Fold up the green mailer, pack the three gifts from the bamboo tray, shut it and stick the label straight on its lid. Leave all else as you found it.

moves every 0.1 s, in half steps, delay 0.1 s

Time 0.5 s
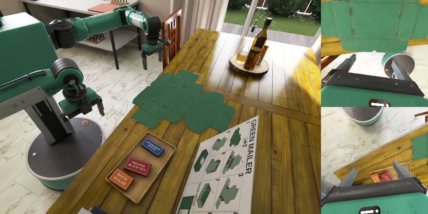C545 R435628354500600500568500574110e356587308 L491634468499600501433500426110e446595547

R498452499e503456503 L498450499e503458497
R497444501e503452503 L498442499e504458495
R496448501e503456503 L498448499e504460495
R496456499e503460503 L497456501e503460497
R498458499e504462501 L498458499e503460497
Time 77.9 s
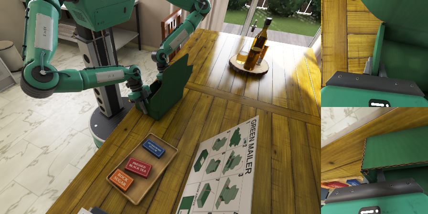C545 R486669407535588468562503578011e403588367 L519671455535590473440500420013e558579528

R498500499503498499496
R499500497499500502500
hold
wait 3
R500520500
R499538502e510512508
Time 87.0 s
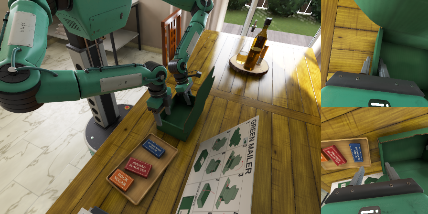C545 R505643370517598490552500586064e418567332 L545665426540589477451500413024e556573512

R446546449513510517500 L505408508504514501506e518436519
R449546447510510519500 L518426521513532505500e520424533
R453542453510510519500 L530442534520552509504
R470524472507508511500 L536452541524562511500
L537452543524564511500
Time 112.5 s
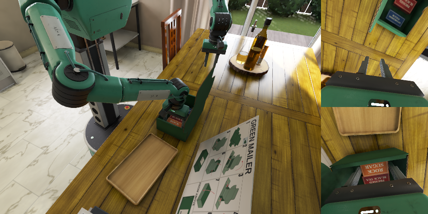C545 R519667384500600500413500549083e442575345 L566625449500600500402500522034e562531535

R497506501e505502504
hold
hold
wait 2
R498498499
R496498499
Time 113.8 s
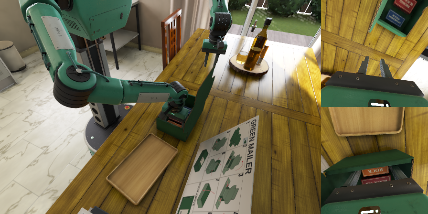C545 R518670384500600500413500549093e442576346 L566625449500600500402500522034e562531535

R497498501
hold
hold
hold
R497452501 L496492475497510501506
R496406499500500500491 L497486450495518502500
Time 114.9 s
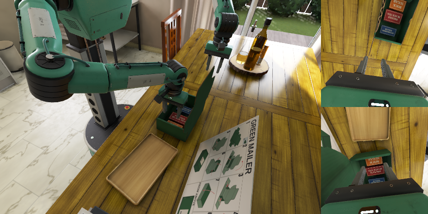C545 R514641380501600501413500549045e436563338 L565620430495600494411498545040e562532522

R474414444504500499500
R493416438504500499500
R509422435506500500500
R524434434507500498500e498468495
R539452440507500498500
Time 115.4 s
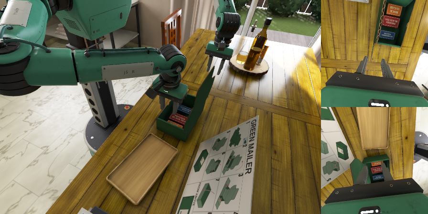C545 R511620363502600506413499549041e423552331 L565619427494599492413499549040e561533519

R565484456505500498500
R579512471503500499500
R555518488
hold
hold
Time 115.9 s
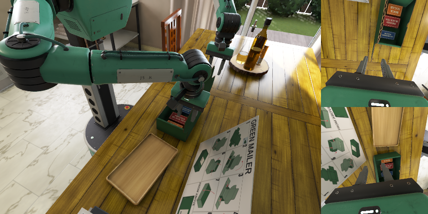C545 R526618354503600510413497549041e432551334 L565619427494599492413499549040e561533519

L496496501500500500500
hold
hold
hold
R499498502
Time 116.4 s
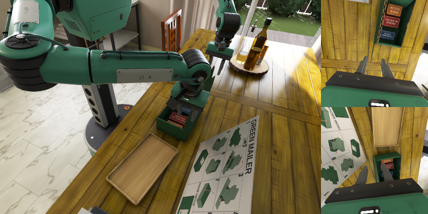C545 R525618354503600509413498549041e432552334 L565619426494599492413498549040e561533519

R499498502
hold
hold
R506526502502500501493 L509526505500500500494
R509552503502502501483 L519550507501502503484e501532485
R508558503 L515558505e500530483
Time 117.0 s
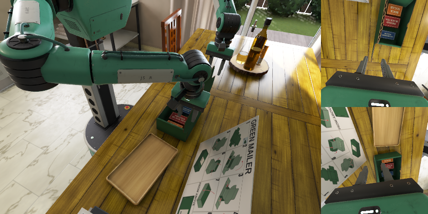C545 R526620354503599510413498549035e433553334 L566621427494599492413498549035e562534519

R501544503500500500476e512516509 L506546502500500500476e498526487
R495526502e509510505 L497526503
Re505508504
hold
R497504501500506500500 L497504501500496500500
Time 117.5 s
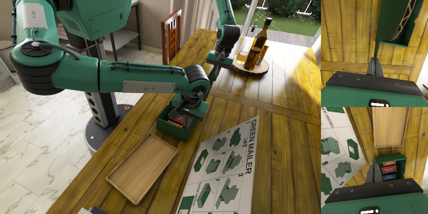C545 R527630354503599510413498550002e435556336 L568630427493599493413497550002e562539517

R486504510499530497500 L485504507499472497500
R474504518497556497500 L468504512498444495500
R471504528497570497500 L459504513499430496500e500482506
R474504531500574500500 L459504506500426500500e499482497
R479504533501576503500 L461504501501426503500
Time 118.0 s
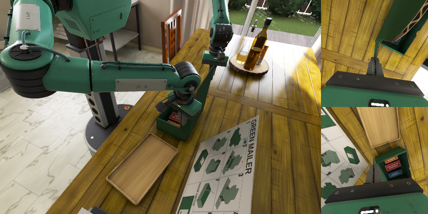C545 R523630358508599506435501576002e429557334 L563630429499599490402501518002e562536520

R483504536501576503500 L461504496501424503500
R486506539499576497500e502502501 L458504491498424499500
R487508542498576493500 L457508489497424497500
R488512545498574489500 L457510489492426493500e495496466
R488516545496572482500 L457514489487428489500e494502459
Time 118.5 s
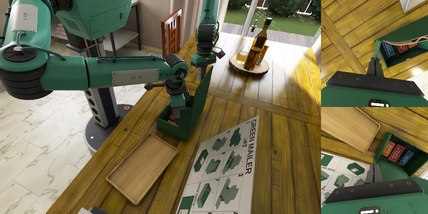C545 R519630367514599498499502600002e427557333 L552631428509599489413502451002e561533516

R488520545496568475500 L457520489482432485500
R489526543496564469500 L457524489476436483500
R487532536493550461500 L462532495470448476500
R483538530489536455500 L465538502469462469500
R481542523485522454500 L469540508470478466500
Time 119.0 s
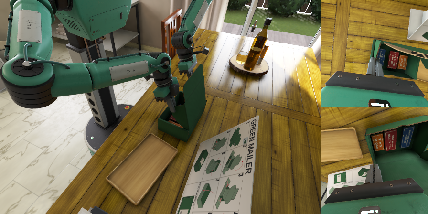C545 R516635378535592479555498584002e425567334 L542636425536591480455498411002e560538506

R480542514483512458500 L477542511474490467500
R482540508482504462500 L481540510476496466500e489588490
R485540505481502463500 L486538510478500467500e485604505
R488538504481502465500e481552518 L490538509479500469500e481604517
R490534503483502470500e486546521 L493534508482500472500e480592514
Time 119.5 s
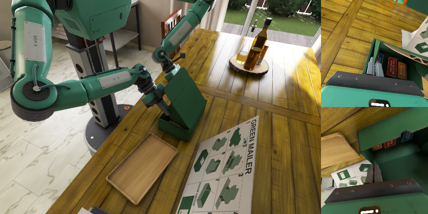C545 R512646382564567462559488580002e417583338 L536646426566566464462489408002e556561500

R495520502490502481500e493530514 L495520507489498483500e486554510
Re498512506
R499500497 L501500504499500502500
hold
R499498502500500500500
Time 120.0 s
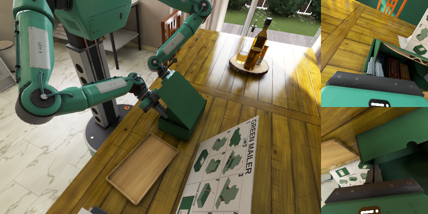C545 R511650383573554457557487581002e415589340 L535651427574553460460487409002e553573502

hold
hold
hold
R499498502500500500522
hold
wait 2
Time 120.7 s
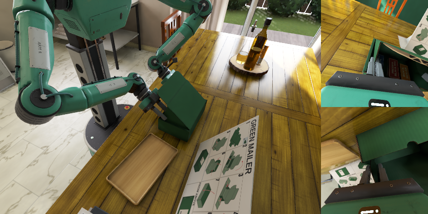C545 R511650383573554457557487581024e414589340 L535651427574553459460487409002e553573502

R497496501500500500507
R477482504493494502500
R450464508482484502505
R450464497475468493500e447462470
R470476478470454478505e429454466
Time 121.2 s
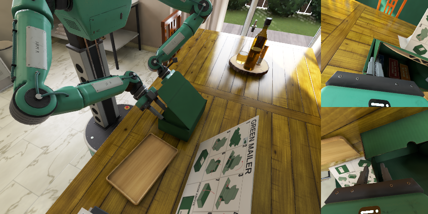C545 R506647384574552458553492585036e411587338 L535651427574553459460487409002e553573502

R481484470468448471500e421456471
R482486472468446471503e421460478
R485482477470444472500e428460482
R487478483470444472500e445466488 L499500502
R491474490468444471500e465470491
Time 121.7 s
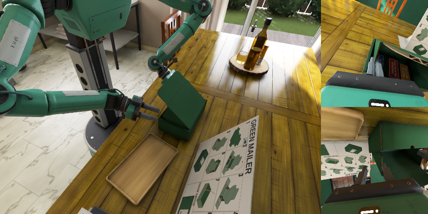C545 R500642377596524488509512599044e391576331 L535651427574553459460487409002e553573502

R495470496469444469500e486470491
R497466501469444469500e509464488
R500464506468444471500e530460488
R502466513468444471500
R504470518468444471500
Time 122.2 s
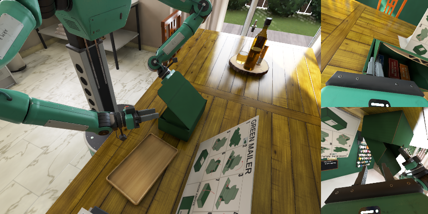C545 R499634375594502535468543584044e388566329 L535651427574553459460487409002e553573502

R506474524468444471500
R509476527468444471500
R511480529470444472500
R511484529472446473500
R508490520480464480500
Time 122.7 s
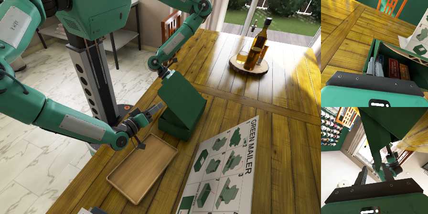C545 R501628380564497577449574544044e406558328 L535651427574553460460487409002e553573502

hold
R499498504498498499500
hold
R501498504500500500493
R507498515502500501500
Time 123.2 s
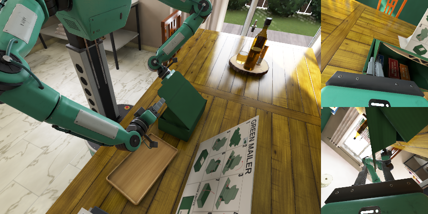C545 R502627382550500587450582529044e413556329 L535651427574553460460487409002e553573502

R518498528503500503493
R525498537504502506500
R527496537502502507470
R516496527
R506496513501500503500
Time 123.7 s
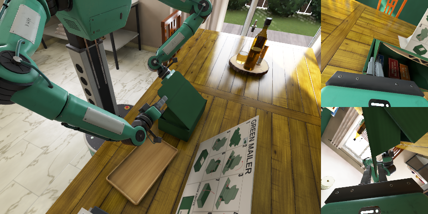C545 R507627388550500586447579531009e418557330 L535651427574553460460487409002e553573502

hold
L496500501500500500522
R502496505501500498500
hold
hold
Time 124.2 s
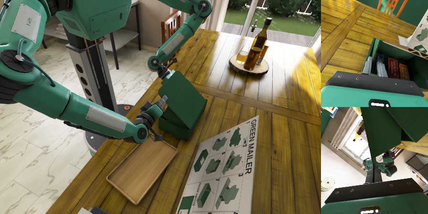C545 R507627389551501586446578531002e418557330 L535651427574553460461486409024e553574502

L499496502500502500506
R499498504 L490480522507508498500
L482460549514514492500e515486540
L502464571511512493500e519488571
L532482582505506498500e520494607
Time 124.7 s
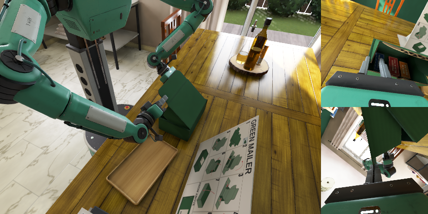C545 R508627390551501586446578531002e418557330 L533647431573554458455492411030e555572506

L543484552515520501500e522472608
L535476509530544505497e521440582
L525466477540556508500
L520464469543560511500e518400532
L521462467545560512500e511396510
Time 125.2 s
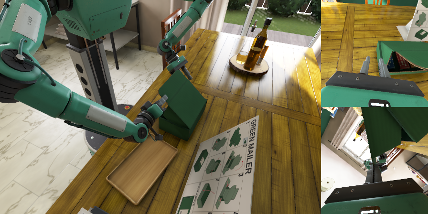C545 R508627390551501586446578531002e418557330 L541641440559565452432508427027e561559528

L520464469545560510497e508402496
L512472455543562509500e500420466
L500486441545562512500e496432430
L492496423545560512500
L479500405543562511500
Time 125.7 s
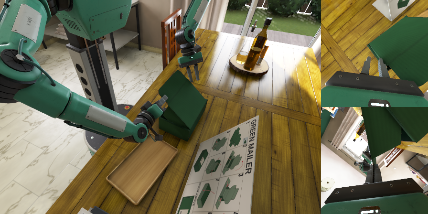C545 R507627389552501586447579531002e418557330 L546634429526588461404520481023e562536523

L473504392541562511500
L477510400543560511500
L476510413539554510500
L468512418531544509500
L452520421519526505500
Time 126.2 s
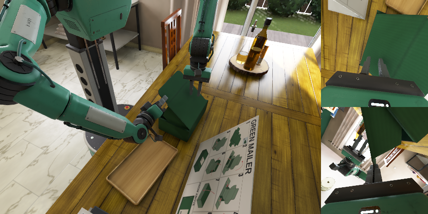C545 R507627389551500586447578532002e418557330 L542636403503600492408506540024e552532487

L440528425506510502500e447548411
L454522451
hold
L496506501498500499500
L499504504
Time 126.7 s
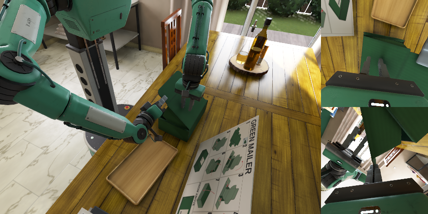C545 R507627389551500586446578531002e418557330 L532640387500600501414500551024e542541469

R502496505499500497500
R500502506487500476500
R497508508473500452500
R497512508463500438500
R498514506463500433500
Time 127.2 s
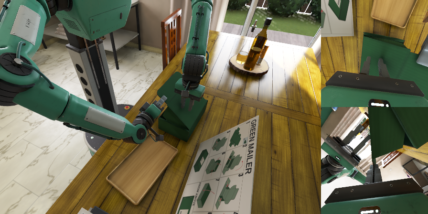C545 R506628390551500586460589523002e417559330 L532640387500600501414500551024e542541469

R501514504461500431500
R503514503461502431500
R506512502461502431500e506522506
R508512503461502431500e512516507
R510512502461500431500e516516508
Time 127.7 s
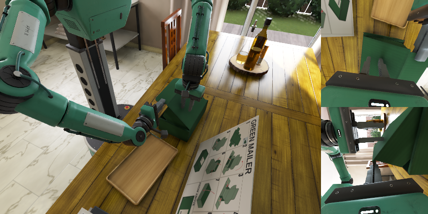C545 R506633390550500586518598489002e414566331 L532640387500600500414500551024e542541469

R511512500463500431500e514518509
R513508498463500433500e518514509
R513506498464502436500e521510508
R508500501485500471500e526492505
R498490506514500520500 L495500507499500502517
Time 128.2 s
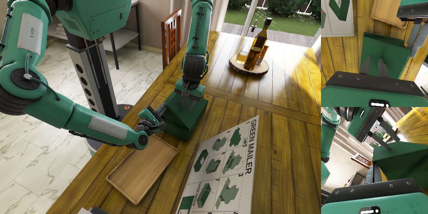C545 R508637389551501586567562460002e417569332 L532640387500600500414500551024e542541469

R495484509530500547500 L485468512
R495482509533500555500 L469428521500500500538
R496482505533502557500 L450428526e505440515
R494484506533500555500 L435458525e496456501
R494490504522500538500 L428504529
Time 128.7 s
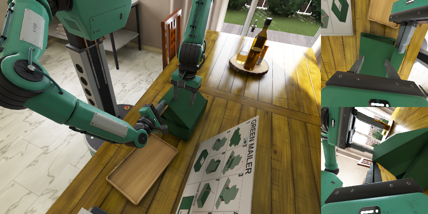C545 R507634390551500586539589477002e420562332 L526630390500600500414500551064e544532471

R497496503510500514528 L429536536
R499498502 L453536530
L482514515
L496500505
R497498501498500499504
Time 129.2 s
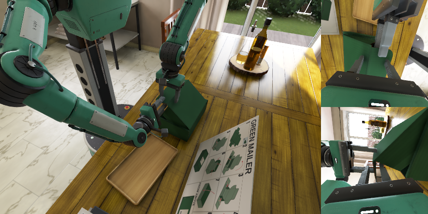C545 R506633390551500586524596486030e421561331 L512634396500600500414500551064e543531470

R481498472
R461498437
R468506442485498482500
R491516471468494459500
R507522492460492447500
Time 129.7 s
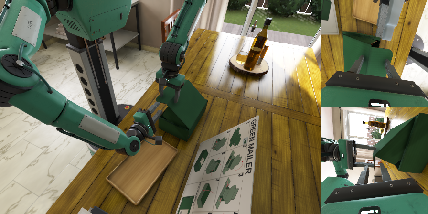C545 R501634380550501586529594482034e416559330 L512634396500600500414500551065e543531470

R510524495458494446500
R508524495458494446500
R509522493456494446500
R510522491456494446500
R509522493458492444500
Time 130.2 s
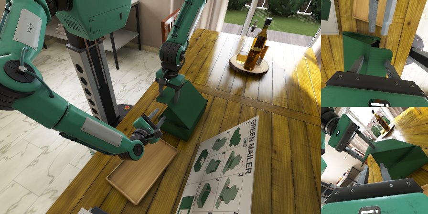C545 R503640378548511587569556455034e416563331 L512634396500600500414500551064e543531470

R511522493458492444500e511508506
R511522493458494446500e518500504
R508514496471496464500e514498503
hold
hold
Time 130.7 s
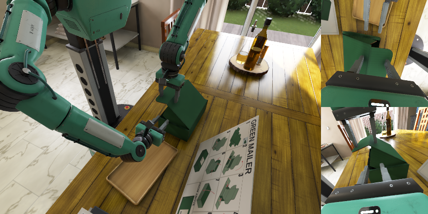C545 R506646375549520585586501449034e417565331 L512634396500600500414500551064e543531470

hold
R499498502
hold
hold
L501500504
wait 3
R510510521
R517522536498502499500
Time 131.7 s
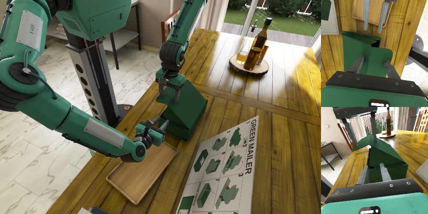C545 R506647375550521584586500449034e417565331 L512634396500600500414500551065e543531471

R514530531
R505528515 L501500503497500497491
R501516504 L511508500485500476500e485474484
L517514500474500454491e470456470
L520518499469502446500e476488472
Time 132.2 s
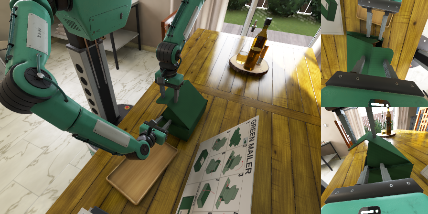C545 R509652380550520584586500449034e421569334 L514635396512599493415514551048e542529469

L520520497469500444493e489536479
L520520497467500445500e492562480
L517518495468500448500e497586486
Re504500501 L510518497472500454500e498602493
L504518499476498459500e498598499
